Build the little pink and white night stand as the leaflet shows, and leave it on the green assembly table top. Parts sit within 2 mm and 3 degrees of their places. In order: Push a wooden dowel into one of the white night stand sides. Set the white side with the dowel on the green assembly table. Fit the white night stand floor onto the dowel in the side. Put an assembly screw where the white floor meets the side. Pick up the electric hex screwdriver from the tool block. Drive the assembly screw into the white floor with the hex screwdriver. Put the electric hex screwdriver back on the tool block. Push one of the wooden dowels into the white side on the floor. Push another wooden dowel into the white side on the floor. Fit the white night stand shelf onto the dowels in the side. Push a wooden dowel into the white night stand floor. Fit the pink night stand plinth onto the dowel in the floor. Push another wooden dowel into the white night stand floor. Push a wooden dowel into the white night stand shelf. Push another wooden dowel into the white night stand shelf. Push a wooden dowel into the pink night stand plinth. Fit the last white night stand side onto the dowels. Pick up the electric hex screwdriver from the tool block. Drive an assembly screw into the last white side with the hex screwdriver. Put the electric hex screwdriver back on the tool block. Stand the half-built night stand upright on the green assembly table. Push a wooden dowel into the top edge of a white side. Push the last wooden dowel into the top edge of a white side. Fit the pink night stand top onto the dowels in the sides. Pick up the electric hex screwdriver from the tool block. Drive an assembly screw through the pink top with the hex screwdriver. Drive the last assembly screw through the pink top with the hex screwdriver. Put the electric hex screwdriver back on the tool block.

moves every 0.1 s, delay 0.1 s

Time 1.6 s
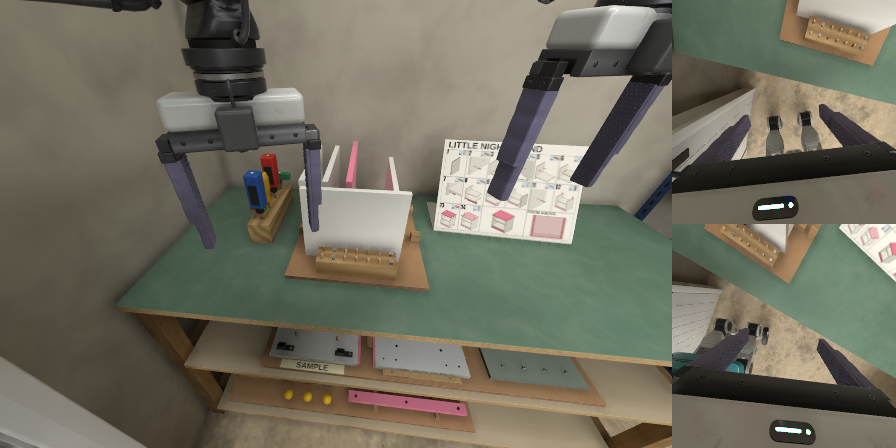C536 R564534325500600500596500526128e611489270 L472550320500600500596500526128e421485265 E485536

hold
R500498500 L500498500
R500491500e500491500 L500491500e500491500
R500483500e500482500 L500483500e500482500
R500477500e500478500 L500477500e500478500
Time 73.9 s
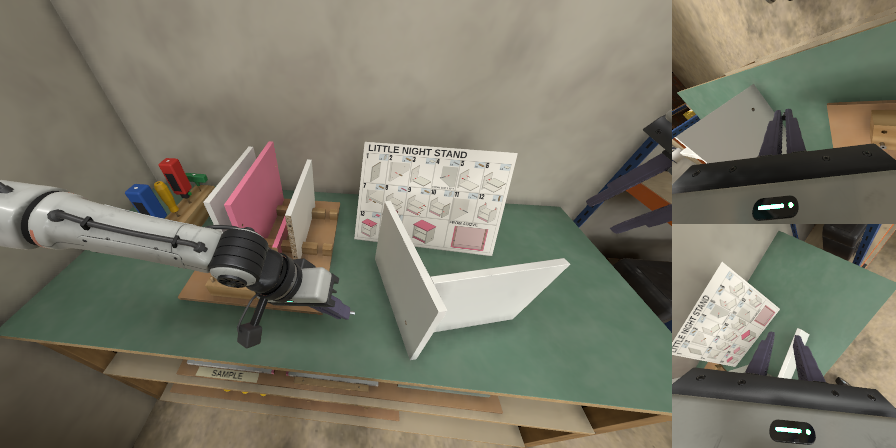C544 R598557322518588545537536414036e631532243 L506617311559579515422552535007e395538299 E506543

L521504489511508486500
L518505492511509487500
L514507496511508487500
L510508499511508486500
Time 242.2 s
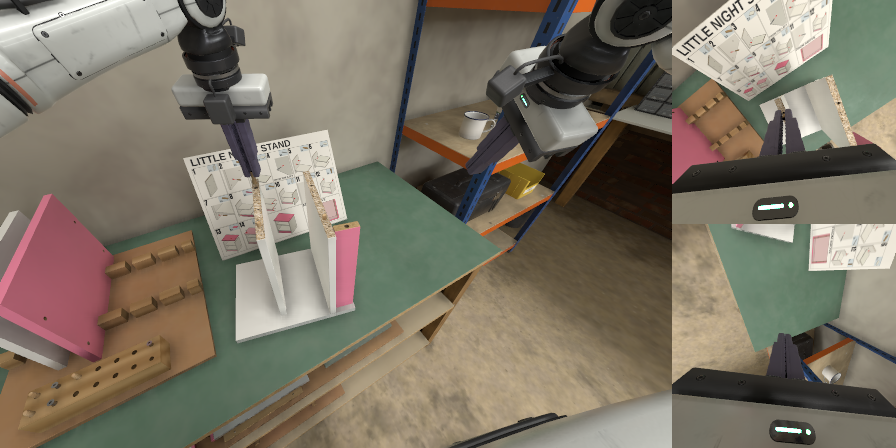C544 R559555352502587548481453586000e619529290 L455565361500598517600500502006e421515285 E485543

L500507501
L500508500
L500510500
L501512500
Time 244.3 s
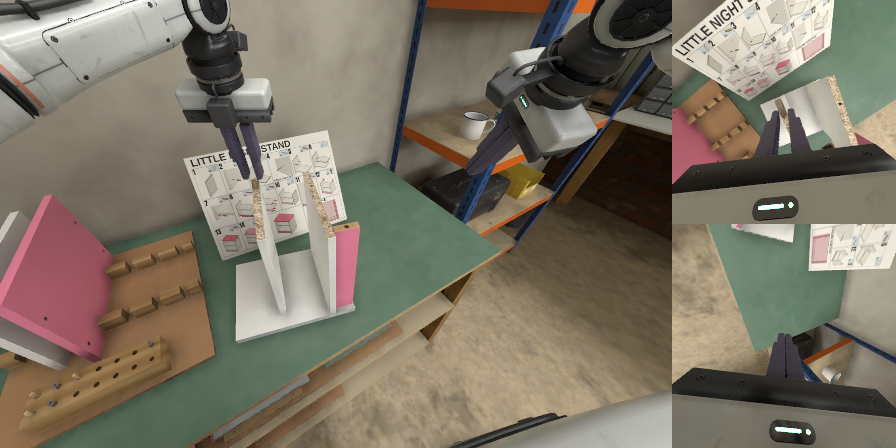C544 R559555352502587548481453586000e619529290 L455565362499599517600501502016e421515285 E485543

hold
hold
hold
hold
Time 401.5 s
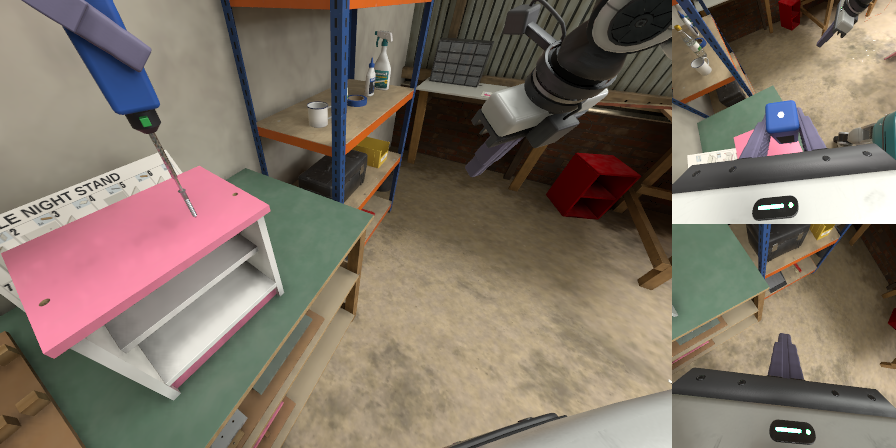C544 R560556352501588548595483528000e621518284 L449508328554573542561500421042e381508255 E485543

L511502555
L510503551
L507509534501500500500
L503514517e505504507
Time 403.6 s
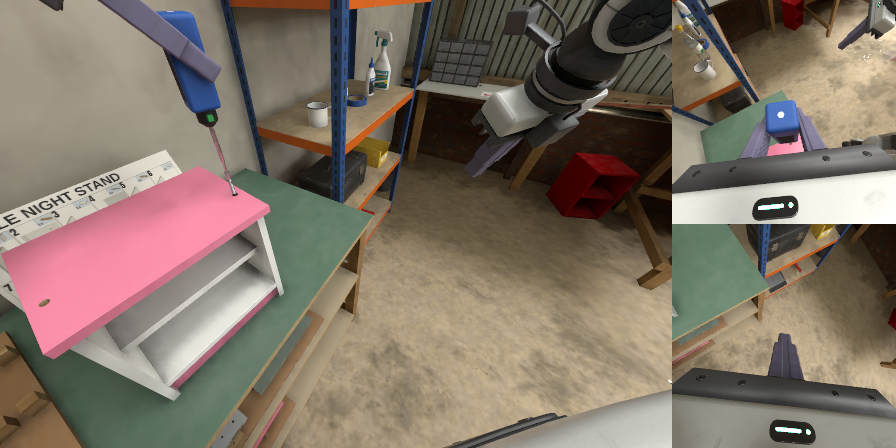C544 R560556352501588548595483528000e621518284 L453518353554573542561500420042e391510267 E485543

L500512499
L499512499
L499511500
L500509500
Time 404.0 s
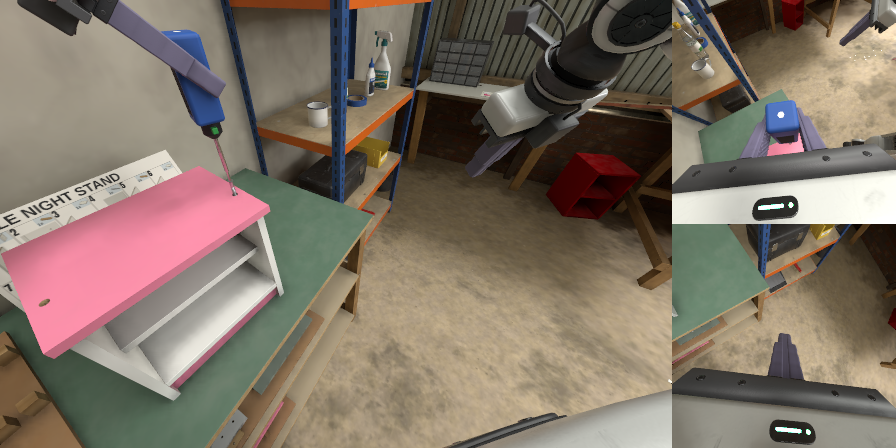C544 R560556352501588548595483528000e621518284 L453522353555572543561501421042e389513267 E485543

L500510501498500501500
hold
hold
L500510500
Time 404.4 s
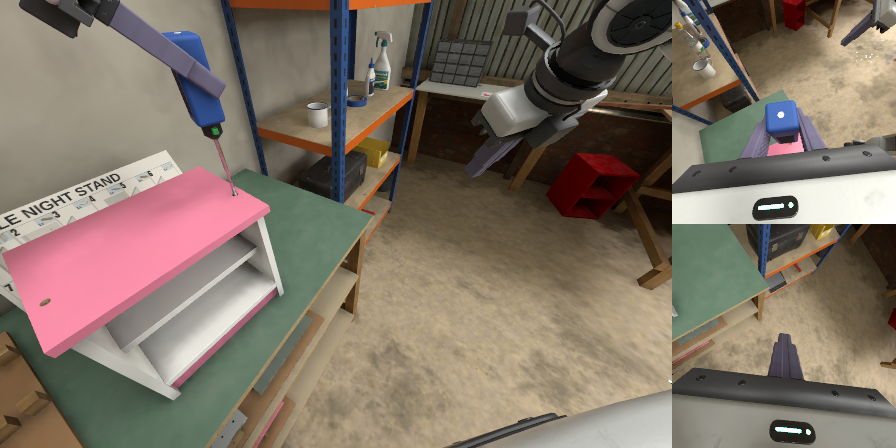C544 R560557352501588548595483528000e621519284 L453522353554572543561501421042e388513267 E485543

hold
L500510500
hold
hold
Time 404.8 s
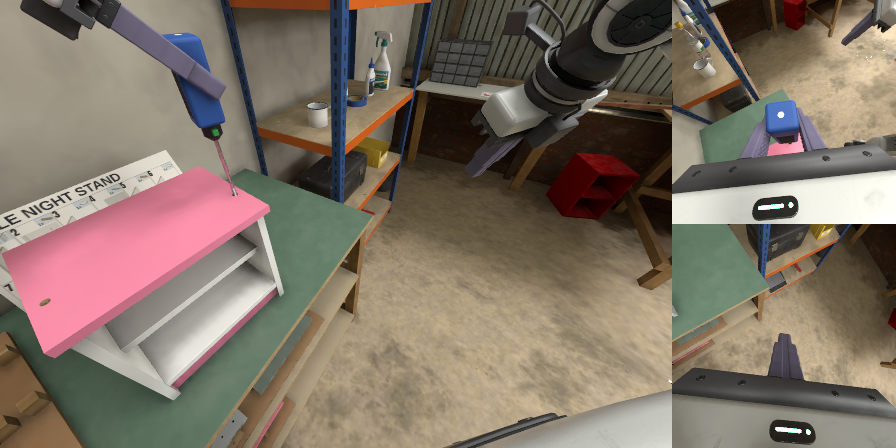C544 R560556352501588548595483528000e621518284 L453523353554572543562501421042e388513267 E485543

L501509500
hold
hold
L500508500
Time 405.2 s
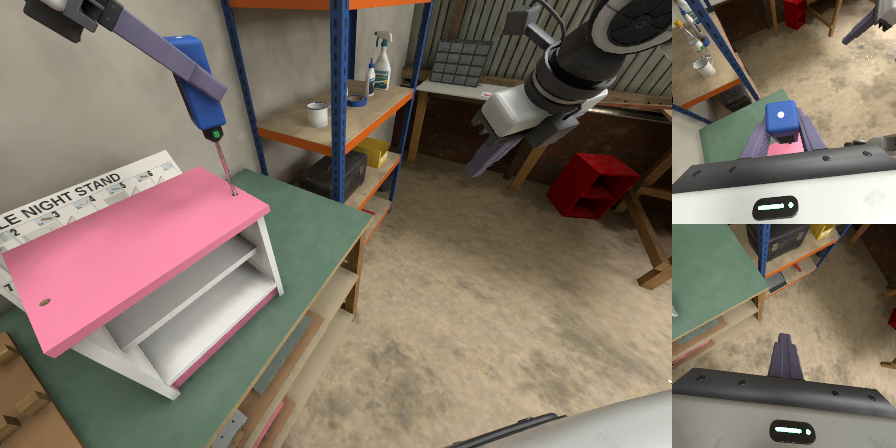C544 R560556352501588548595483528000e621518284 L453523353554572543562501421042e388514267 E485543

hold
hold
hold
L501506499
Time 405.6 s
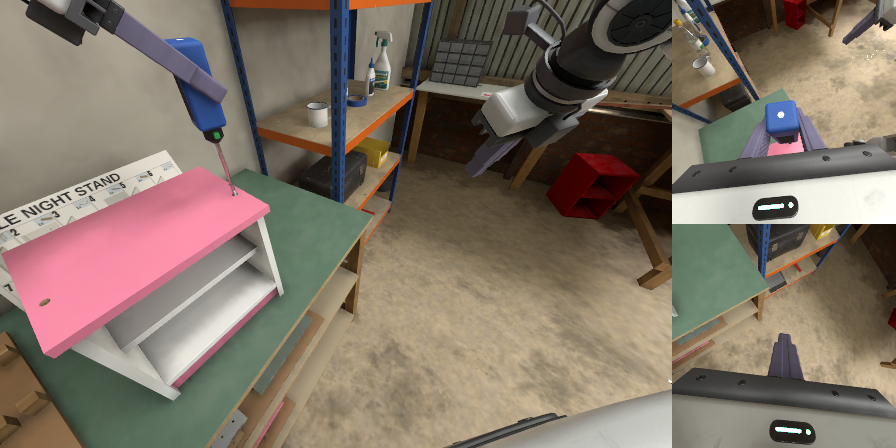C544 R560556352501588548595483528000e621518284 L453524353554572543562500422042e388514266 E485543

L501506499
hold
hold
L500505499
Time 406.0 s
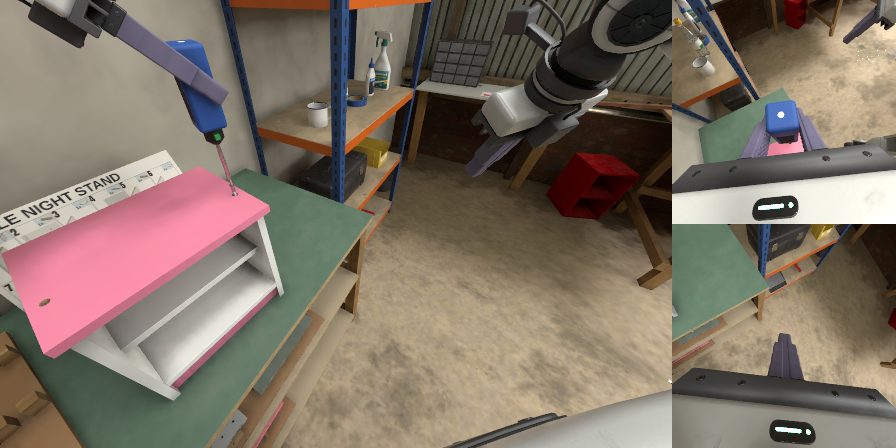C544 R560556352501588548595483528000e621518284 L453524353554573543562501422042e388514266 E485543

L500505499
hold
L501505499
hold
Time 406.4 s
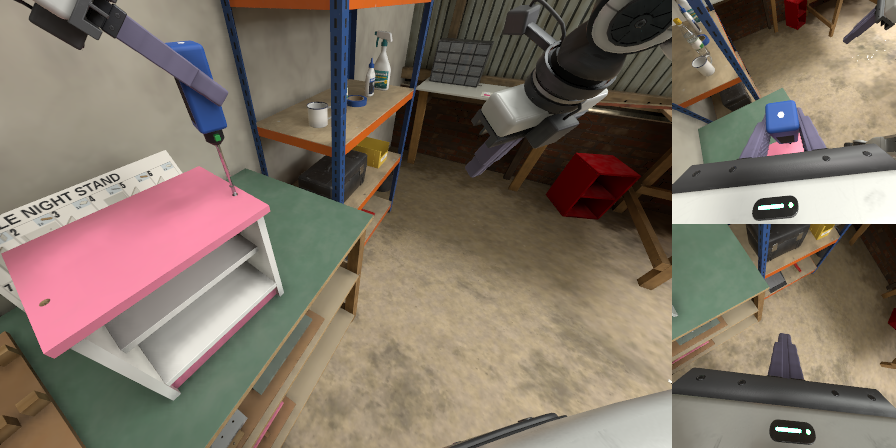C544 R560556352501588548595483528000e621518284 L453524353554572543562500422042e388514266 E485543

L501505499
hold
L500505499
hold
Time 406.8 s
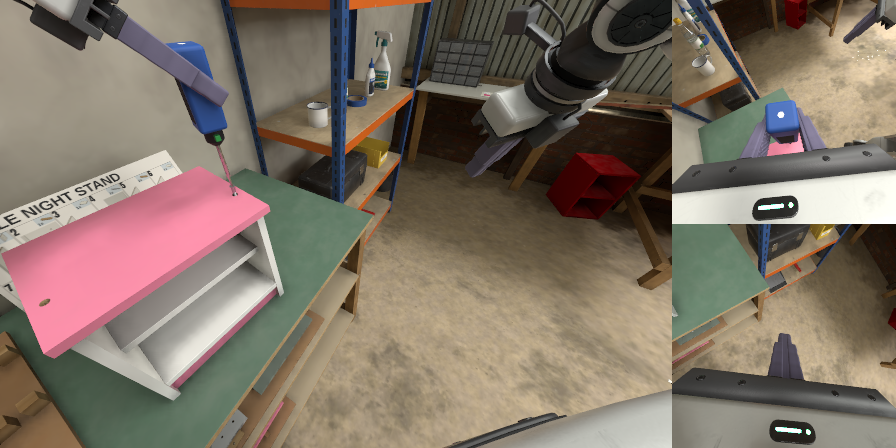C544 R560556352501588548595483528000e621518284 L453525353554572543562500422042e388514266 E485543

L501506499
L501506499
hold
hold
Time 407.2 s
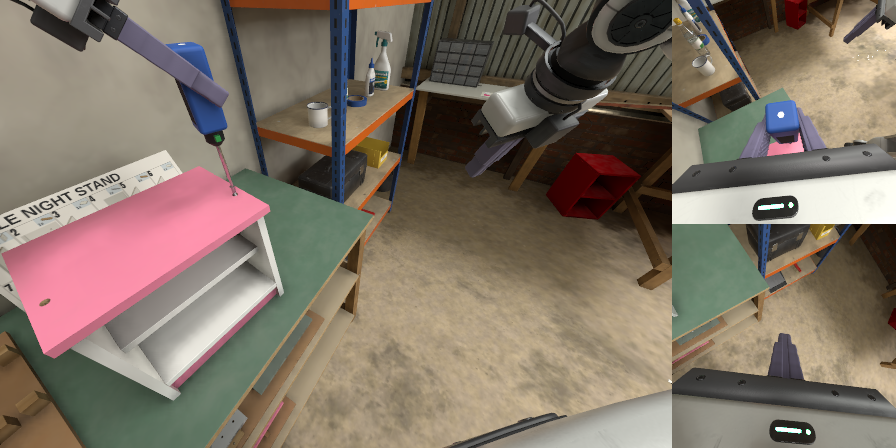C544 R560556352501588548595483528000e621518284 L453525353554572543562501422042e388515266 E485543

L500506499
hold
hold
L501506499
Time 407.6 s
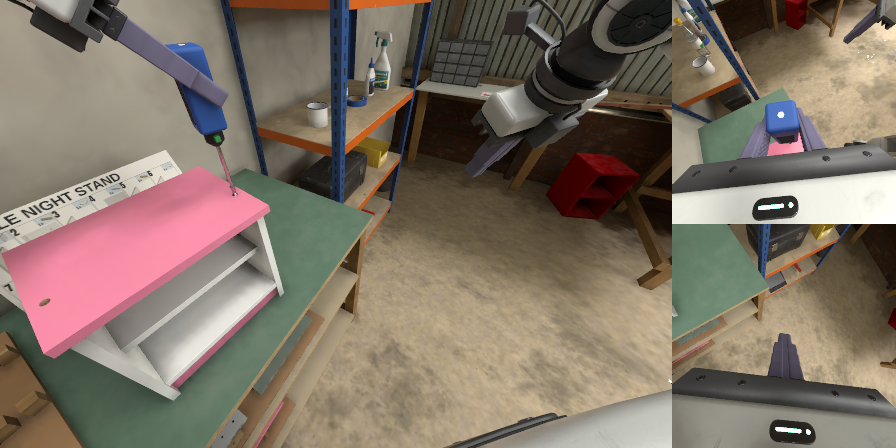C544 R560556352501588548595483528000e621518284 L453525353554572543562500422042e387515266 E485543

hold
hold
hold
hold
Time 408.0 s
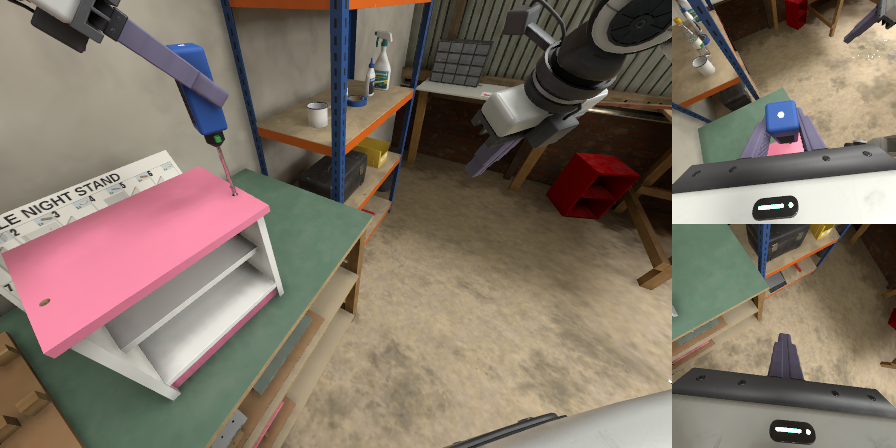C544 R560556352501588548595483528000e621518284 L453525353554572543562500422042e387515266 E485543

L501506499
hold
hold
L501507499
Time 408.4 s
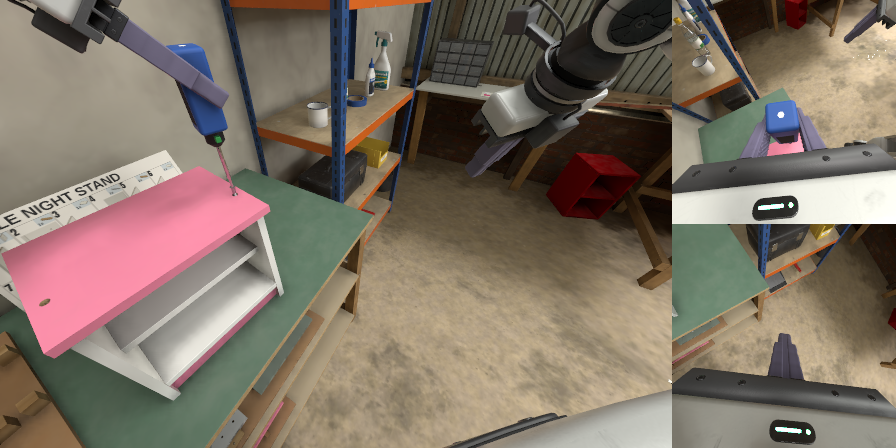C544 R560556352501588548595483528000e621518284 L453525353554572543563500422042e387515266 E485543

hold
hold
L500507499
L500508499
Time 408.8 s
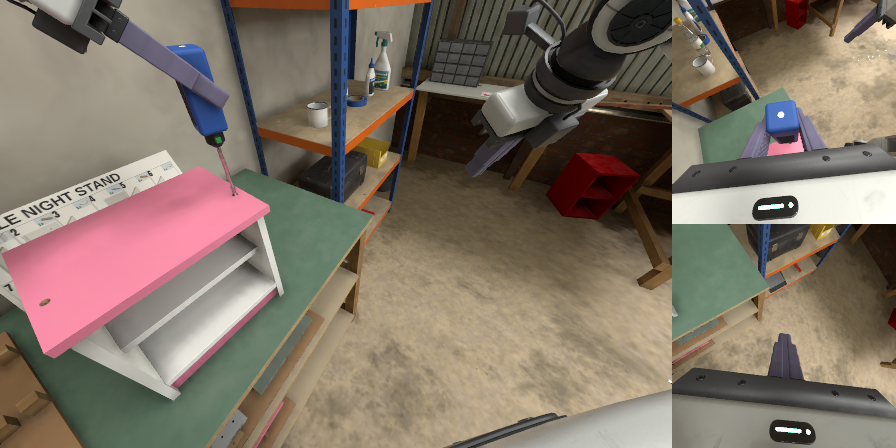C544 R560556352501588548595483528000e621518284 L453525353554572544563501422042e387515266 E485543

hold
hold
hold
L501509499
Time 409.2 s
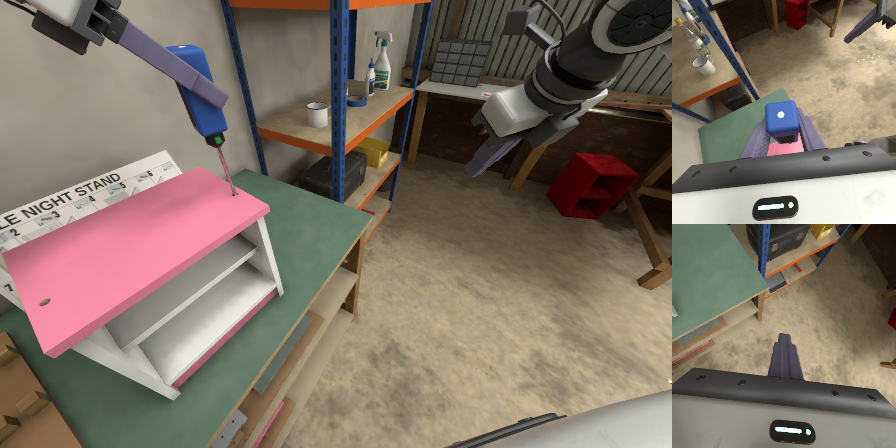C544 R560556352501588548595483528000e621518284 L453525353554572544563501422042e387515266 E485543

hold
hold
L501509500
hold
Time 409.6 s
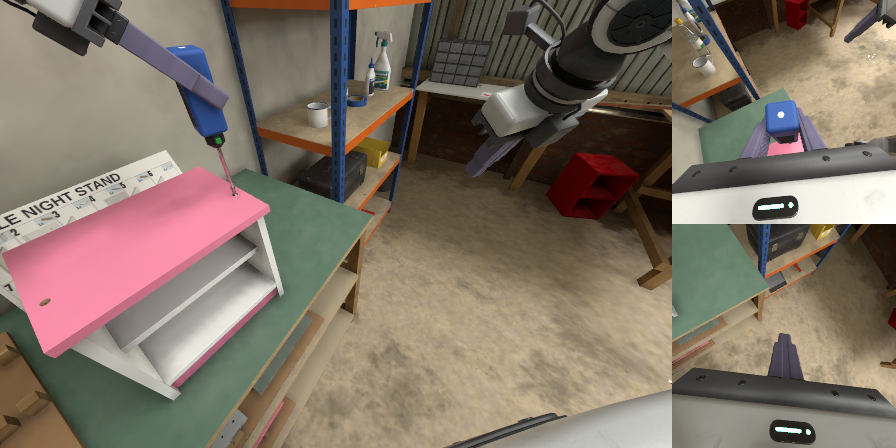C544 R560556352501588548595483528000e621518284 L453526353554572544563501422042e387515266 E485543

L501510499
hold
hold
L501510500
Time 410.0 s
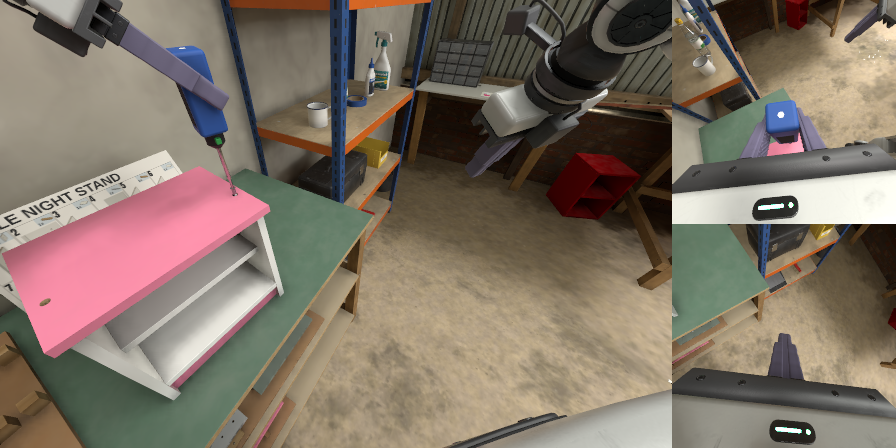C544 R560556352501588548595483528000e621518284 L453526353554572544563501422042e387515266 E485543

hold
L501511500
hold
hold
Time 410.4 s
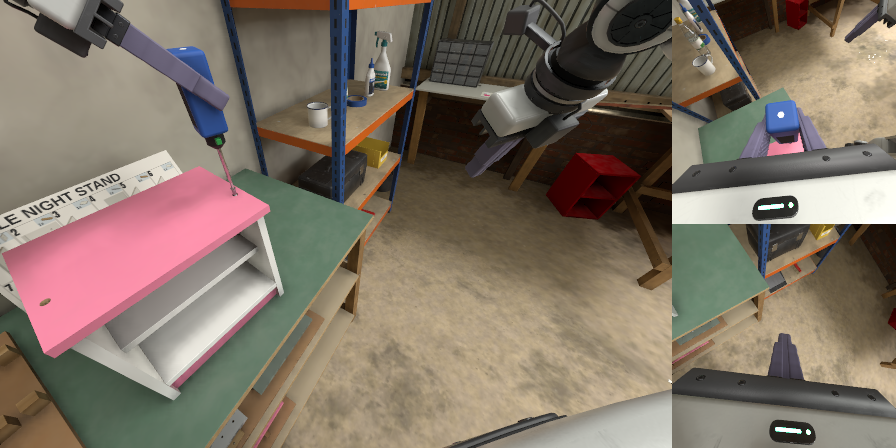C544 R560556352501588548595483528000e621518284 L453526353554572544563501422042e387516266 E485543

L501511499
hold
hold
L501511500
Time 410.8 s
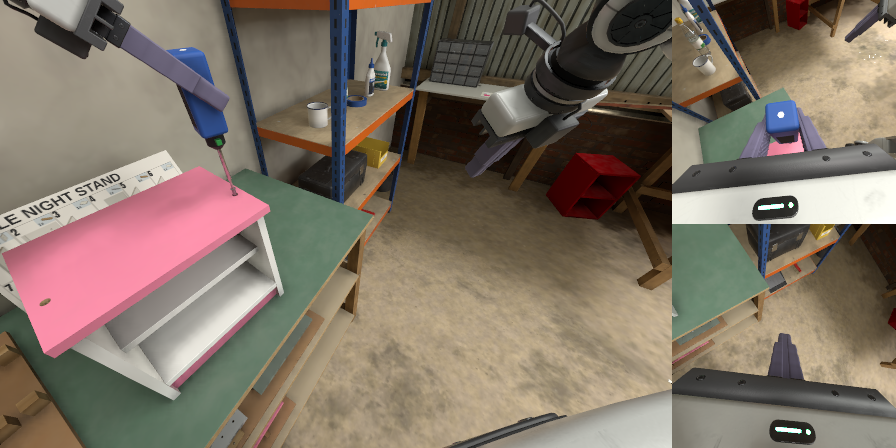C544 R560556352501588548595483528000e621518284 L453526353554572544563501422042e387516266 E485543

L501511500
hold
L501512499
hold
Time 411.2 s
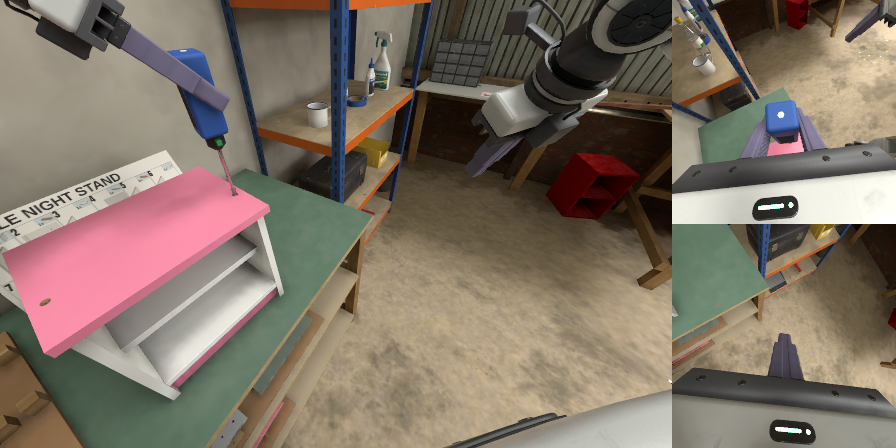C544 R560556352501588548595483528000e621518284 L453526353554572544563501422042e386516266 E485543

hold
L501512500
hold
hold
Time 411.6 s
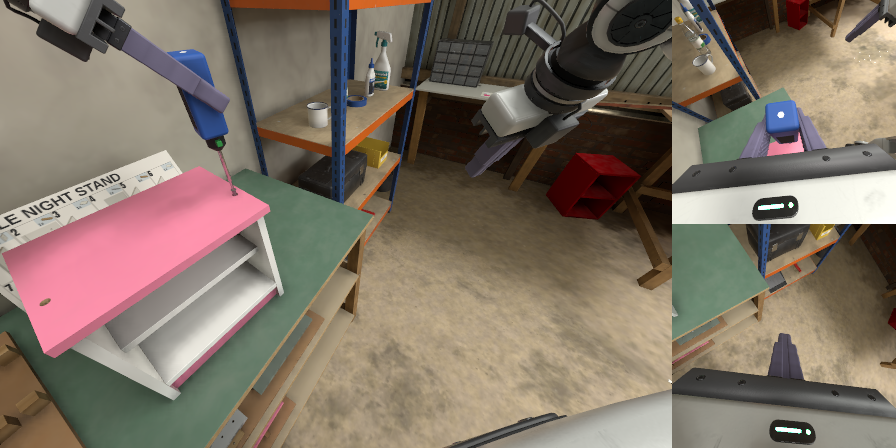C544 R560556352501588548595483528000e621518284 L453527353554572544563501422042e386516266 E485543

L501512499
hold
L501512500
L501512500
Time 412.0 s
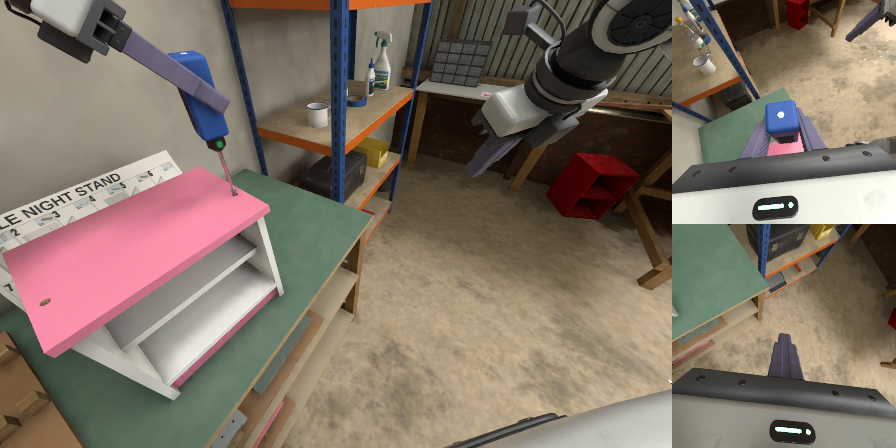C544 R560556352501588548595483528000e621518284 L453527353554572544563501423042e386516266 E485543

hold
L501512499
hold
L501512500
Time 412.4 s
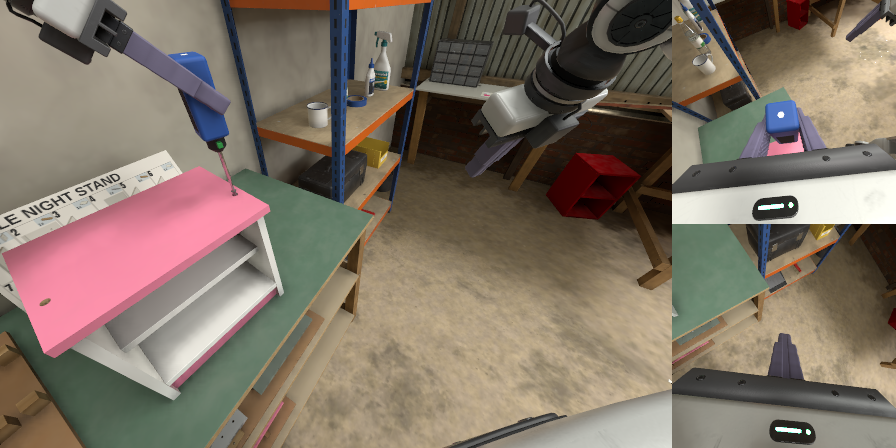C544 R560556352501588548595483528000e621518284 L453527353553572545563501423042e386517266 E485543

L501512500
L501512499
L501512499
hold
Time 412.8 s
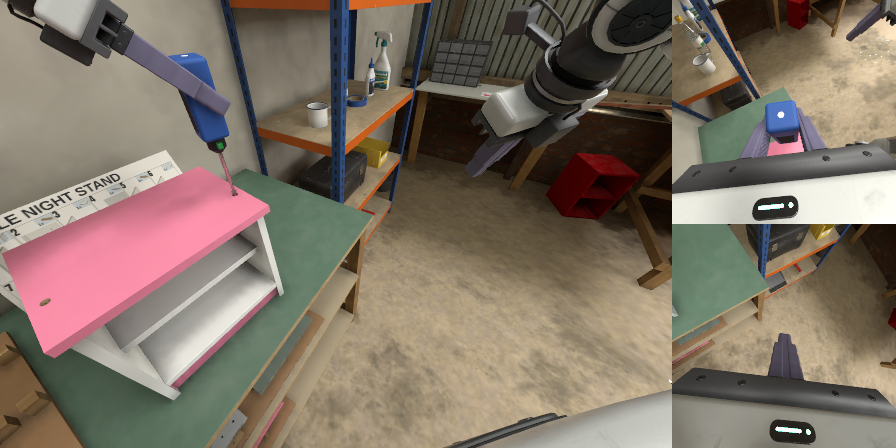C544 R560556352501588548595483528000e621518284 L453528353553572545563501423042e386517266 E485543

hold
hold
hold
hold
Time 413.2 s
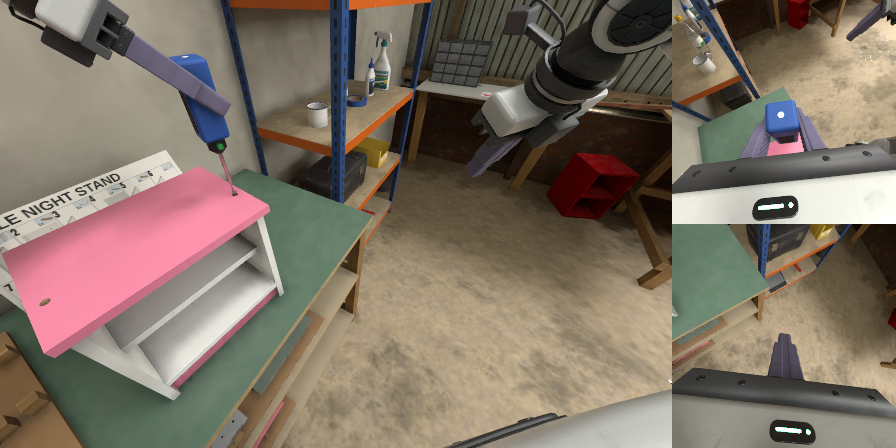C544 R560556352501588548595483528000e621518284 L453528353553572545564501423042e386517266 E485543

hold
hold
hold
hold
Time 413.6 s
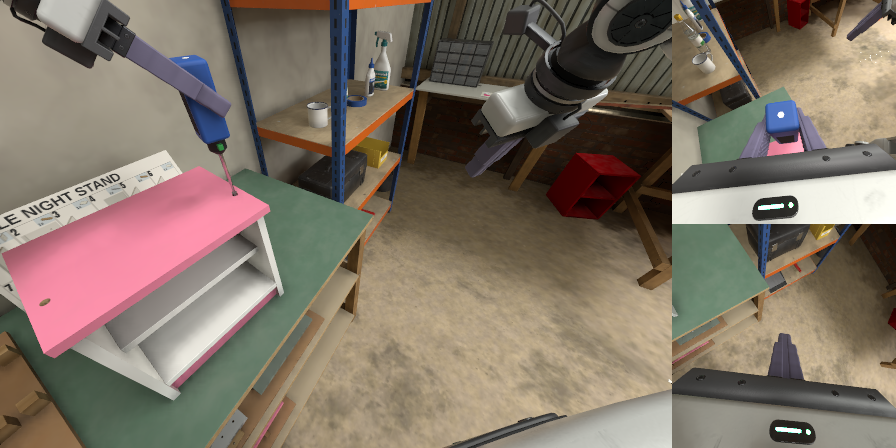C544 R560556352501588548595483528000e621518284 L453528353553572544564501423042e386517266 E485543

L501509499
L501509499
hold
hold
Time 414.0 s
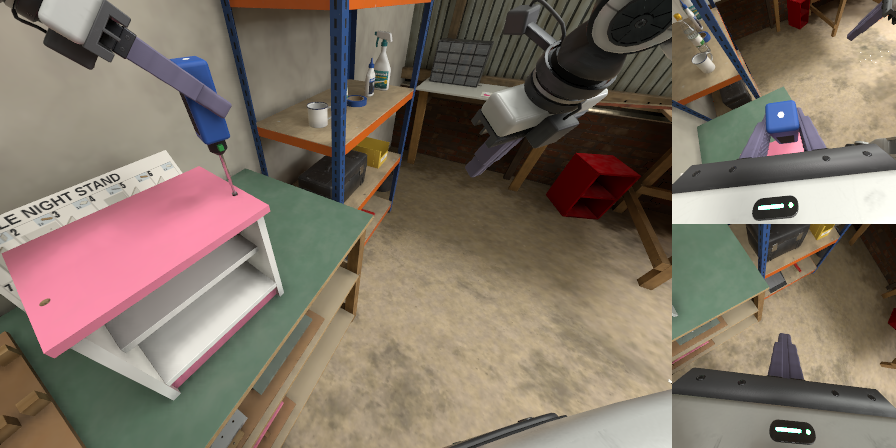C544 R560556352501588548595483528000e621518284 L453529353553572544564500423042e386517266 E485543

hold
hold
L501508498
hold
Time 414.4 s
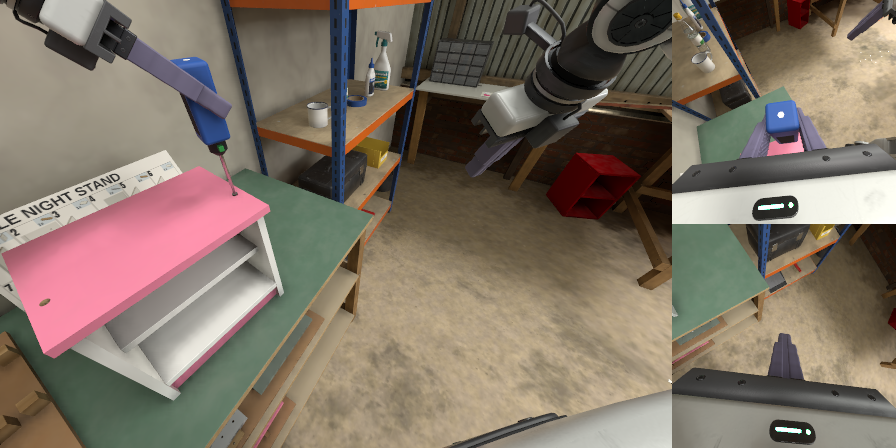C544 R560556352501588548595483528000e621518284 L453529353553572544564500423042e386517265 E485543

hold
L501508499
hold
hold
